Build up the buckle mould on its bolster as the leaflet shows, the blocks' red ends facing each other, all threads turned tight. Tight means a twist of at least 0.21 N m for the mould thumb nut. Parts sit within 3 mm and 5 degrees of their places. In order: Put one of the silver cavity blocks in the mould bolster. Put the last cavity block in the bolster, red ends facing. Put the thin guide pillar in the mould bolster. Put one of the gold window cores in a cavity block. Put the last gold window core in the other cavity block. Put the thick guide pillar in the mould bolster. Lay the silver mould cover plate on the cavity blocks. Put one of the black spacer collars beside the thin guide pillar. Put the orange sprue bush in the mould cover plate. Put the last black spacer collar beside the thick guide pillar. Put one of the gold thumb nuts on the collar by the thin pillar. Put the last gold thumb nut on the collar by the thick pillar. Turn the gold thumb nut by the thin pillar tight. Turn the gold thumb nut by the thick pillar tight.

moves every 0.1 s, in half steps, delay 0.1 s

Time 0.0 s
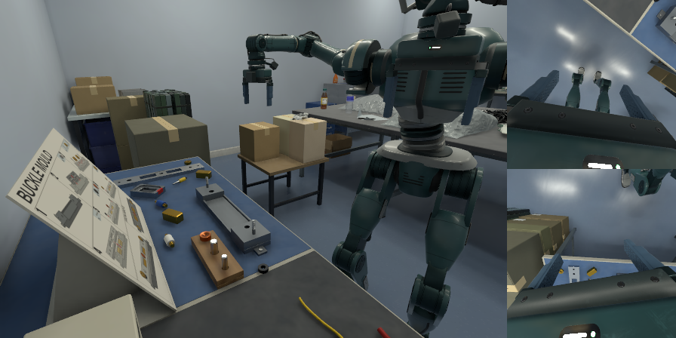C521 R503534518500600500573500432110e562478564 L576523368500600501427499568110e648483349

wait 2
B501497502
B502494505
B502490507
B503488509
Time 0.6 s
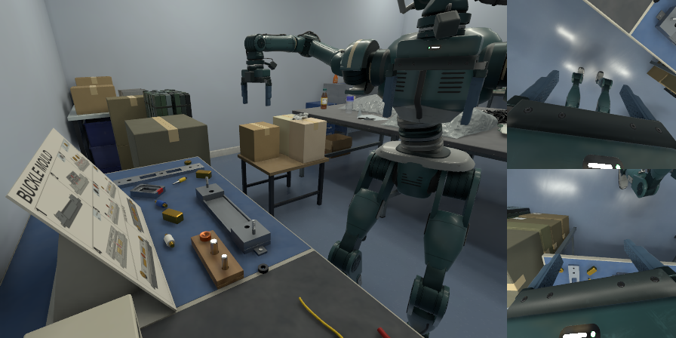C521 R501534517500600500574500432110e561478564 L575523368500600501426499567110e647483350

B504485511
B504482513
B505479515
B506477517
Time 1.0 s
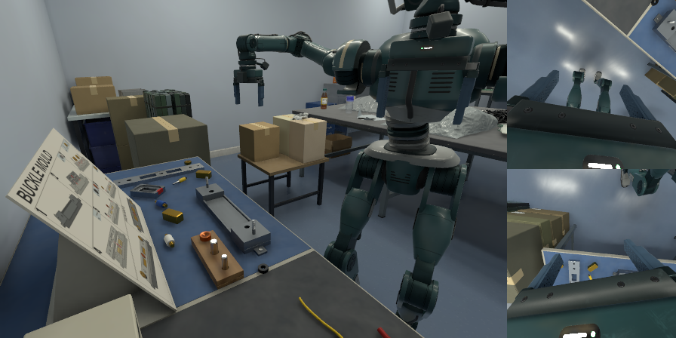C521 R493534516500600500576500435110e552478565 L573523370500600501424499565110e645483353

B506475518
B507473520
B508471522
B508469523
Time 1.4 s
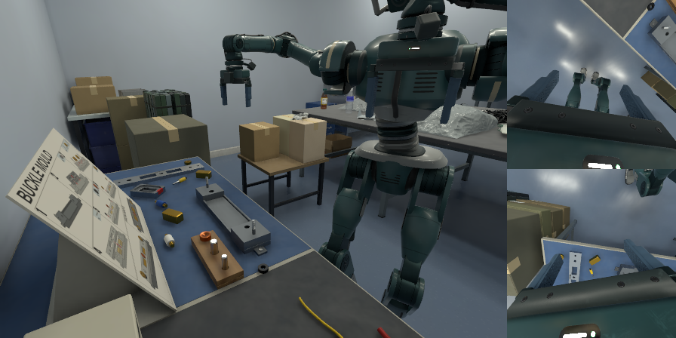C521 R480534513500600500580500439110e537478565 L568523371499600501420499560110e642483359

B508467524
B509465526
B510464527
B510463527
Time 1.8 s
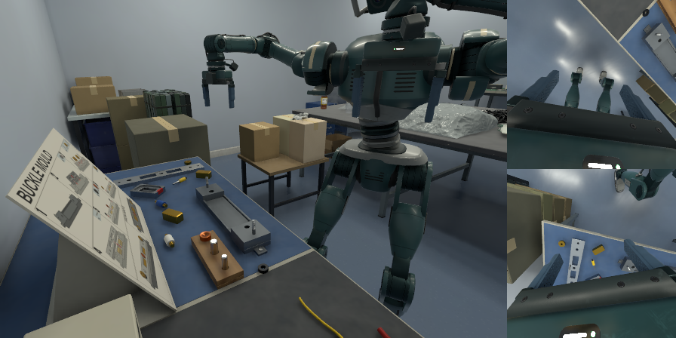C521 R464534507500600500584500446110e517478564 L562523373499600501416499554110e637483366

B510462528
B510461529
B510461529
B510461529
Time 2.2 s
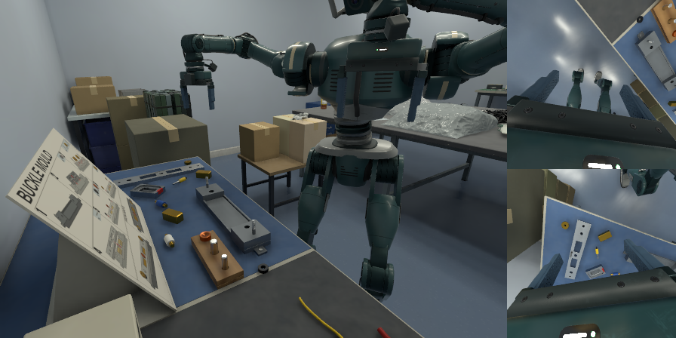C521 R446534500500600500588500453110e494478560 L555523374499600501411499547110e630483373

B511460529
B511460529
B510461528
B510462528
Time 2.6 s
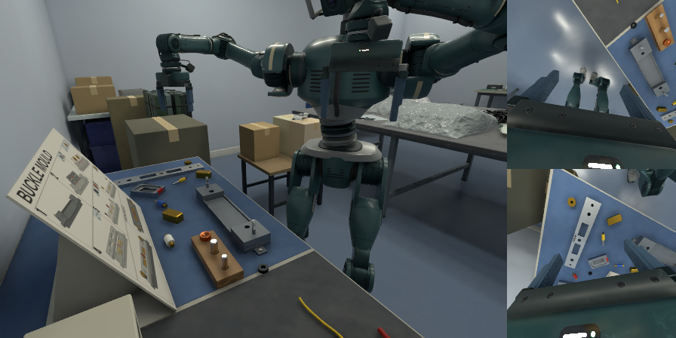C521 R427534490500600500592500461110e470478555 L547523375499600501408499539110e622483381

B510463527
B510465527
B509466525
B508467524
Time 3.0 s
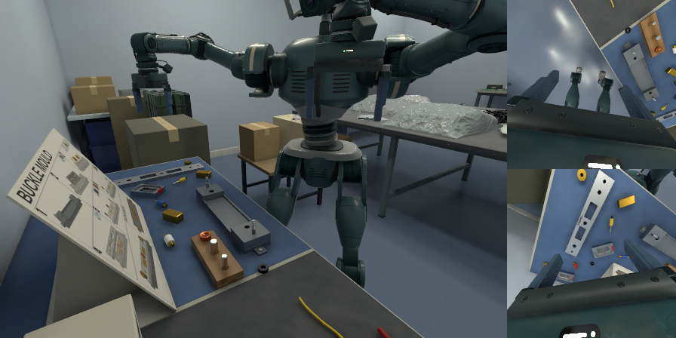C521 R412534480500600500595500469110e448478548 L541523375499600500405499531110e615483387

B508469523
B508471522
B507473520
B506475518
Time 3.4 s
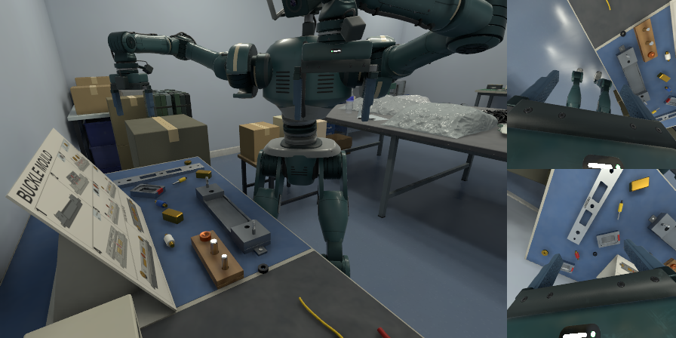C521 R399534470500600500597500475110e431478540 L535523374499600500403499524110e608483392

B505478516
B505480515
B504483513
B504486510
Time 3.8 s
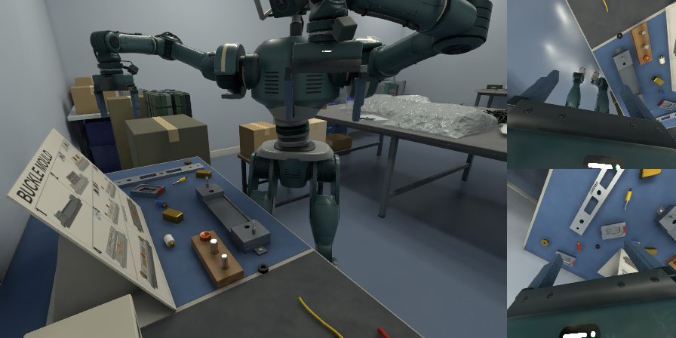C521 R391534463500600500598500480110e418478534 L531523374499600500402499520110e603483395

B503489508
B502491506
B501494504
hold
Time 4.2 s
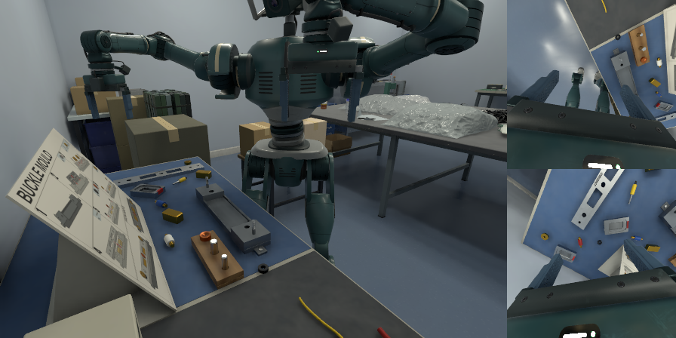C521 R387534460500600500598500482110e412478531 L529523373499600500402499517110e600483396

hold
hold
hold
hold
R507516497500484500500
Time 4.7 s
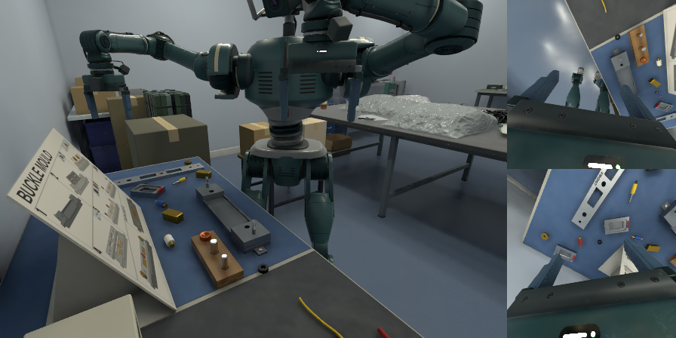C521 R387534459500600500598500482110e411478531 L529523374499600500401499517110e600483396

R517530493500470500472
R520536492500464500500
R520536492500464500500
R520536492500464500500
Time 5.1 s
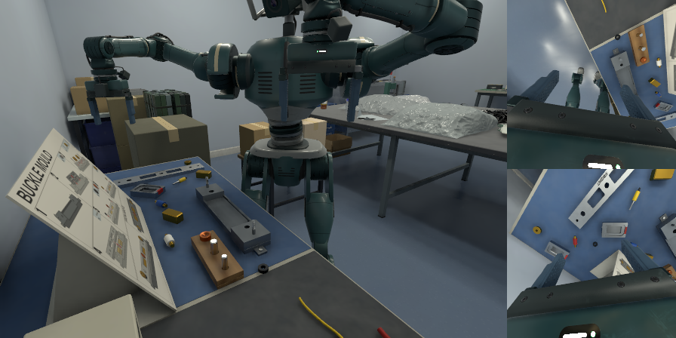C521 R389539458500600500600500500097e410479530 L529523373499600500401499517110e600483396

R520536492500464500500
R520536492500464500500
R520536492499466498500
R518536492500466500500
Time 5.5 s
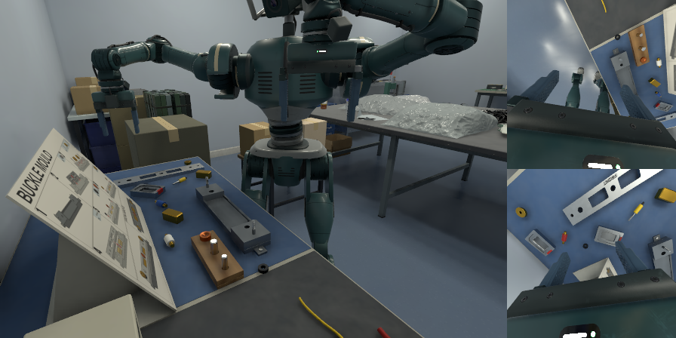C521 R394547456500600500596500527082e409481529 L529523374499600500401499517110e600483396

R518536492500464500500
R520536492500464500500
R520538492500464500500
R520536492500464500500
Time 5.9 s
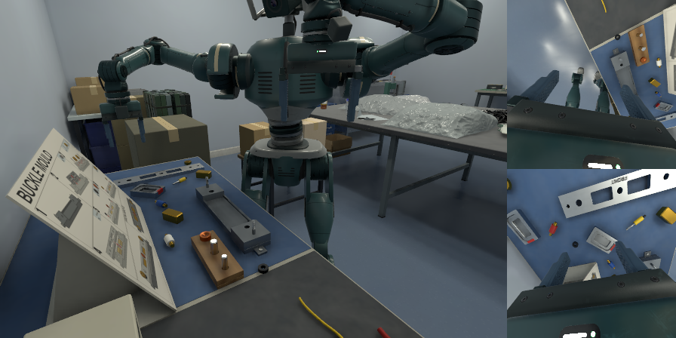C521 R398555455500600500586500552082e407482527 L529523374499600500401499517110e600483396

R518536492500466500500
R520536492500466500500
R520536492500464500500
R518536492500464500500
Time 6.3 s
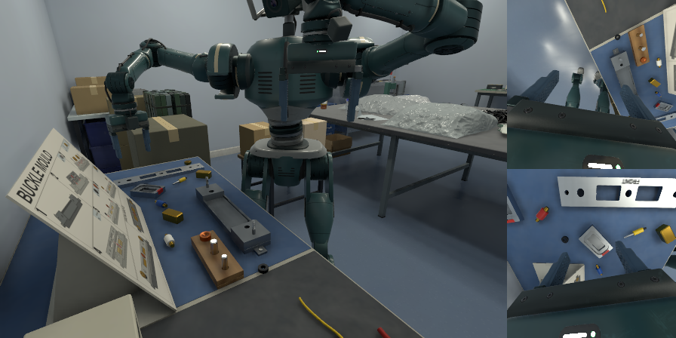C521 R402563453500600500569500572082e405484524 L529523374499600500401499517110e600483396

R518536492499464498500
R520536492499464498500
R520536492500466500500
R520536490498466501500
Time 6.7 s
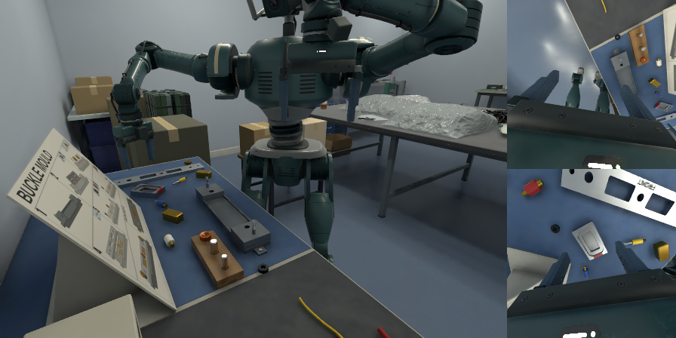C521 R407571451500600500546500589082e403486520 L529523374499600500401499517110e600483396

R518532491498466501500
R511520495500480500500
R504506498500494500500
R500500500
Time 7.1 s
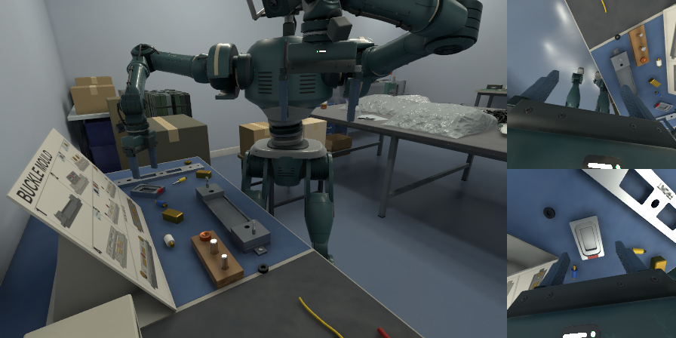C521 R410578449500600500526500597082e400489516 L529523373499600500401499517110e600483396

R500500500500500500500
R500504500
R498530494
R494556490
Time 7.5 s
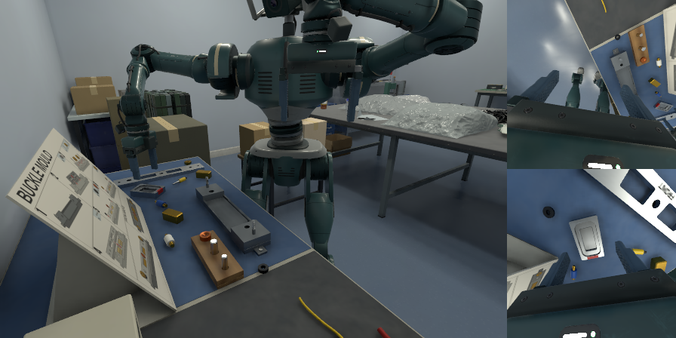C521 R410579449500600500525500597082e400489516 L529523374499600500401499517110e600483396

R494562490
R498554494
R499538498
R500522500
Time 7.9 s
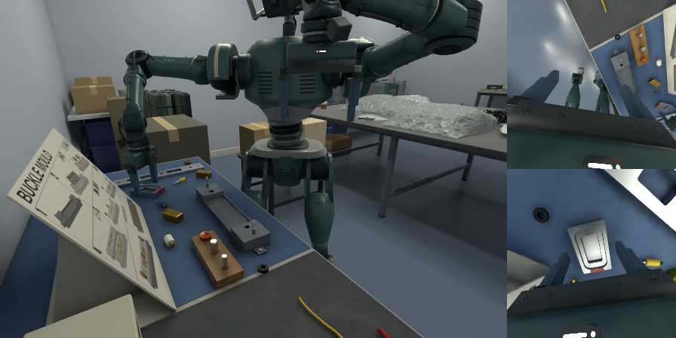C521 R409591448500600500525500597082e398494509 L529523373499600500401499517110e600483396

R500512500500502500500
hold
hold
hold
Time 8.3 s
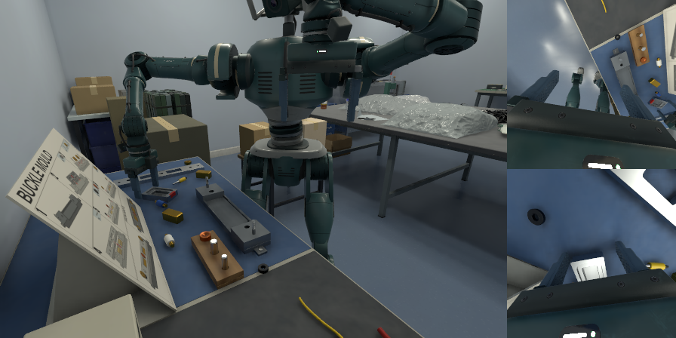C521 R409594448500600500526500597082e397496508 L529523373499600500401499517110e600483396

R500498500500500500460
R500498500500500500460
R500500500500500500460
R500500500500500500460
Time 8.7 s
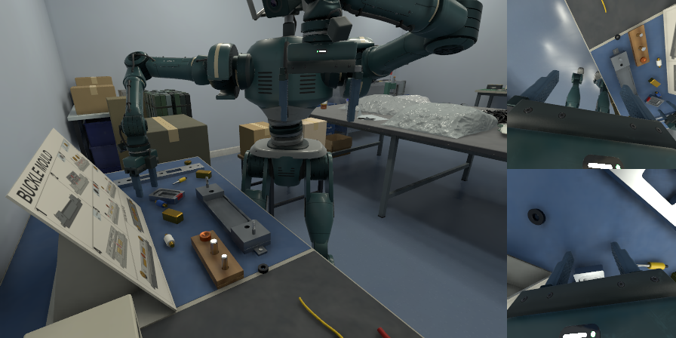C521 R409593448500600500526500597063e397495508 L529523373499600500401499517110e600483396

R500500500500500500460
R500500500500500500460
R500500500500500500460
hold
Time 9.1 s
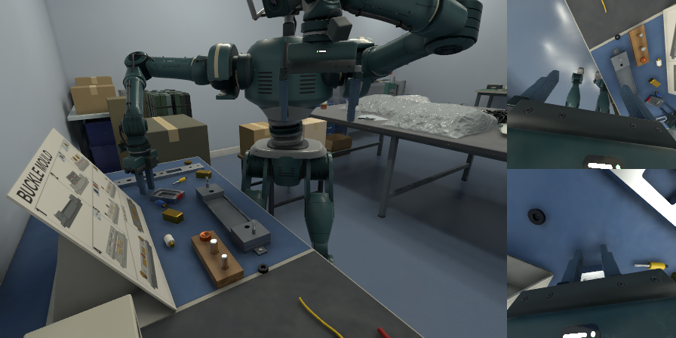C521 R409594448500600500526500597027e397495508 L529523374499600500401499517110e600483396

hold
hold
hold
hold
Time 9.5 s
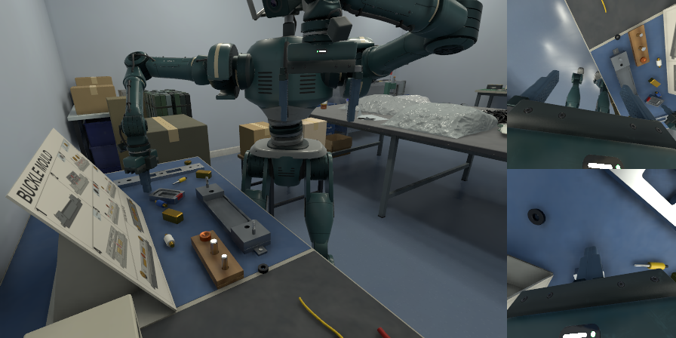C521 R409594448500600500526500597000e397495508 L529523374499600500401499517110e600483396

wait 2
R500500500500500500540
R500496500500500500540
R500472500500500500540
R500444500500500500540e509482527
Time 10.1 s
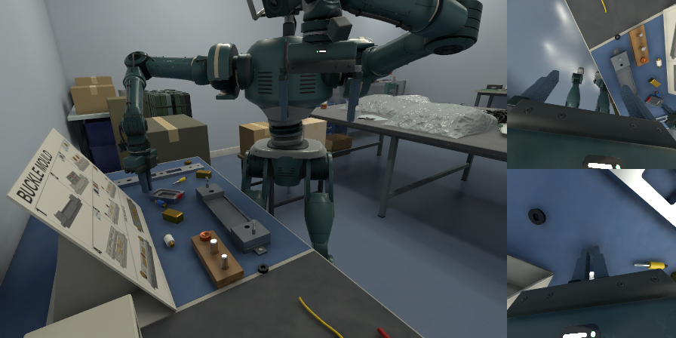C521 R409593448500600500526500597013e397495508 L529523373499600500401499517110e600483396

R500432500500500500540e511482532
R501436502500498500540
R501462502500498500540
R500488500500500500538
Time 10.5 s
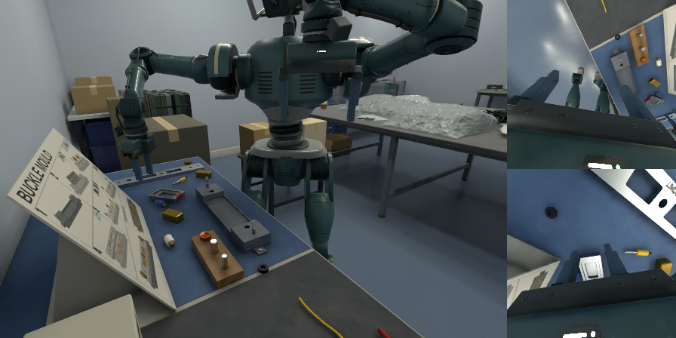C521 R409579448500600500526500597049e399491514 L529523374499600500401499517110e600483396

hold
hold
R500500500
R504500498501500502500
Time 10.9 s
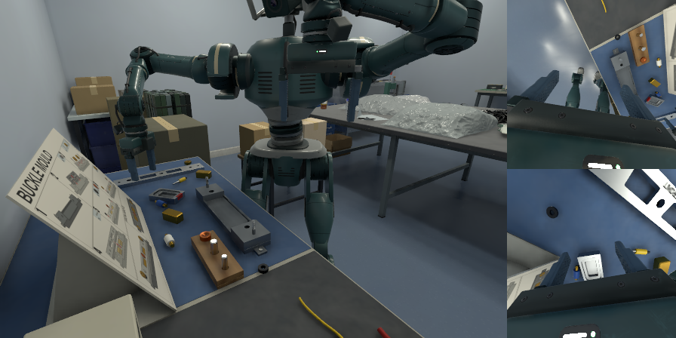C521 R409579448500600500526500597082e400491515 L529523374499600500401499517110e600483396

R524500490505502513500
R548500480509504527484
R557500476509504533500
R558498474509504533500
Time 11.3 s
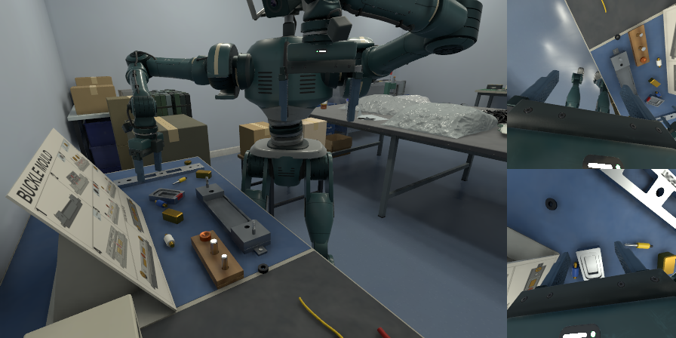C521 R416578445487599504527499596074e397495509 L529523374499600500401499517110e600483396

R558496474509506533500
R553496476508506531500
R533498486504502520500
R512500497
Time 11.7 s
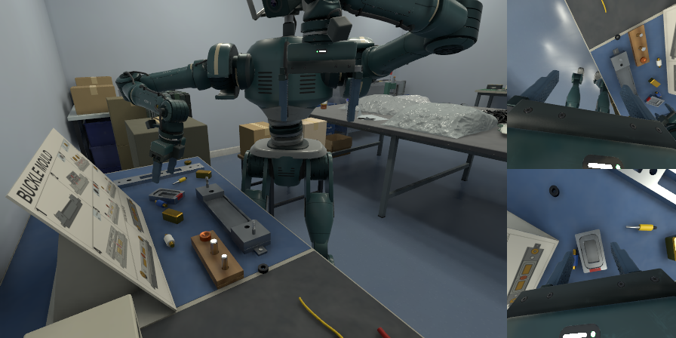C521 R429578439466593511531500595066e395512488 L529523373499600500401499517110e600483396

R501500502
hold
R497502499501500497506
R491514499497500486500
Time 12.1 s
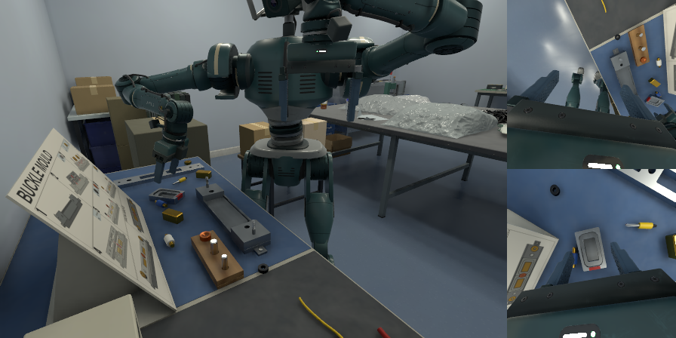C521 R429578439465593511530500595066e396514485 L529523373499600500402499517110e600483396

R482524503493500473500
R477528503491500467500
R477528503488500466500
R478528500489500468500
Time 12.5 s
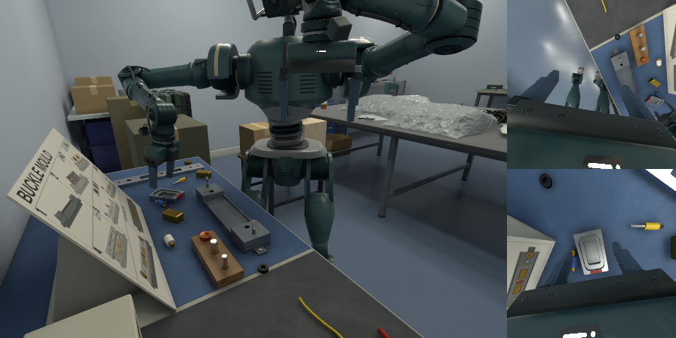C521 R425583440483598506530499595072e395507495 L529523374499600500401499517110e600483396

R480528499490502471500
R488532498493502483500
R494536500497500493500
R500530500
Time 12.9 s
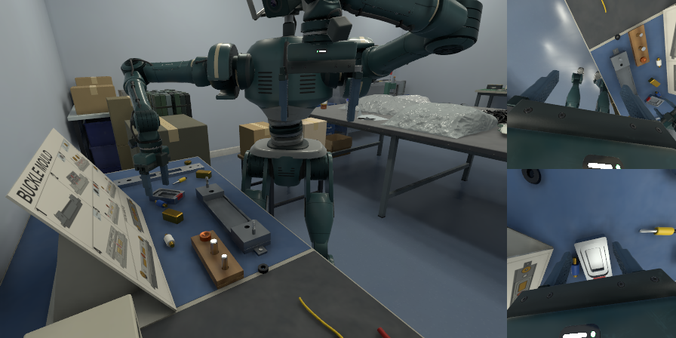C521 R421590440500600500531500595072e396501502 L529523374499600500401499517110e600483396

R501522502
hold
R500502500
hold
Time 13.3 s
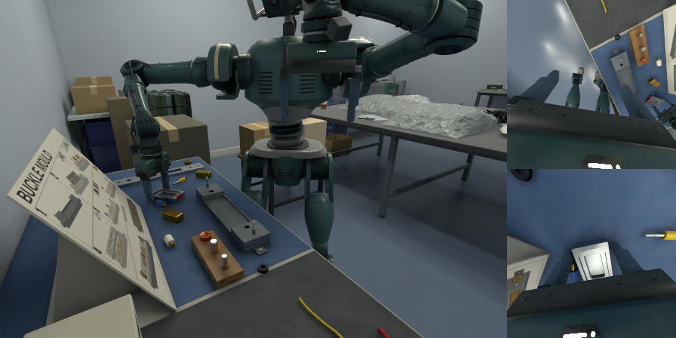C521 R421594440500600500531500595072e395502501 L529523374499600500401499517110e600483396

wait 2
R500500500500500500460
R500500500500500500460
R500500500500500500460
R500500500500500500460
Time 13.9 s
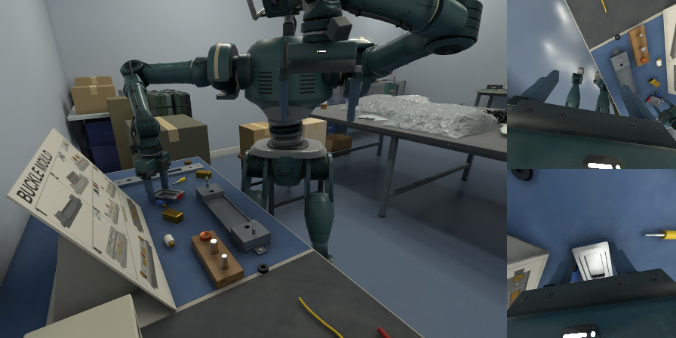C521 R421594440500600500531500595058e395502501 L529523374499600500401499517110e600483396

R499500498500500500490
R499500498500500500490
R499500498500500500490
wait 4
R502500506
R506500515
R507500521
